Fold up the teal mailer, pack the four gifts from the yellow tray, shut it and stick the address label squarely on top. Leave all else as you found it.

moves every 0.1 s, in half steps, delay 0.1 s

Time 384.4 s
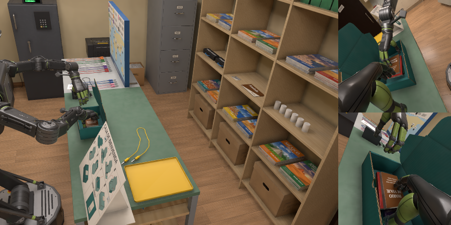C531 R395751613506597522525478594080t515499625i521594626m504593625r487595622l473595607e379692506 L371732653502600497441503581080t515501624i521406626m504405625r487406622l472404607e291697706

R498502496m500498501 L471478532498496501500
R498500496m500499501 L458468550495490503500
R498496496 L467470546487480504500
R498494496 L482480531483474506500
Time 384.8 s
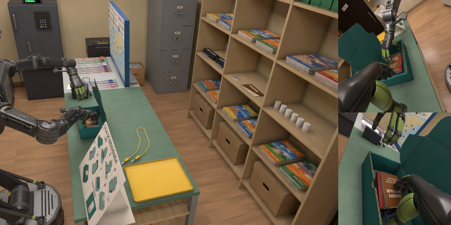C531 R395751613505598521525478594080t515499625i521594626m504593626r487595622l473595607e379692506 L365728660501600494437505577080t515501624i521406626m504405625r487406622l472404607e284695708

R501492497496500506500m499499500e505480506 L494488519485476505500
R501488497496500509500m500501500 L498492510488480504500
R499488498496500509500 L499494507491480504500
R498490496495500512500m500502499 L499492507489480505500
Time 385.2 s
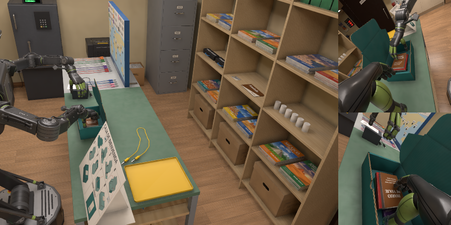C531 R395749612501598518526482595080t515499625i521594626m504593626r487595622l473595607e379689507 L364726664500599483424511564080t515501624i521406626m504405625r487406622l472404607e277693710

R499490498495500512500 L499492507487478504500
R499490498497500513500 L502494508487476504500
R501492497496500513500 L502494508487476504500
R501490497496500513500 L502494508485474505500
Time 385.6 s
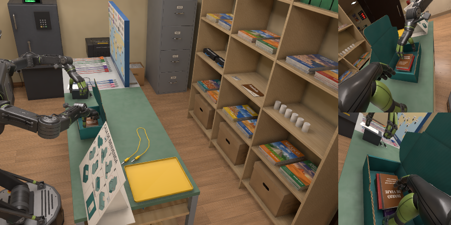C531 R395748612492599515528488595080t515499625i521594626m504594625r487595622l473595607e380686508 L364725665500596474414513549080t515501624i521406626m504405625r487406622l472404607e273693710

R501490497496500513500 L502494508485472505500
R501492497494500514500 L502494508483472506500
R501492497493500517500e504492513 L504494507482470504500
R501492497495500516500 L504496509482470504500e483492502
